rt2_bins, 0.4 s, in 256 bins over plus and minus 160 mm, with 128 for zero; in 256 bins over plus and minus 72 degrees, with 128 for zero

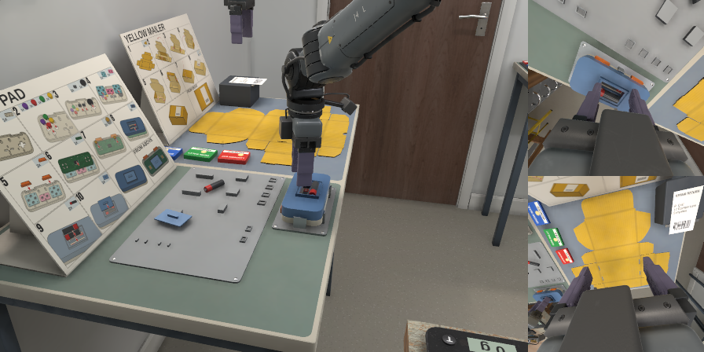R 370 -268 257, 0 0 -100, 0 -100 0, 94. L 125 168 74, 1 0 -100, 33 -94 0, 52. Base. Camera 9 964 470, 21 -87 -45, -97 -24 0

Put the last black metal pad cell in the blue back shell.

0 128 128 128 128 128 128 0 160 125 127 128 128 177 98 128 128 128
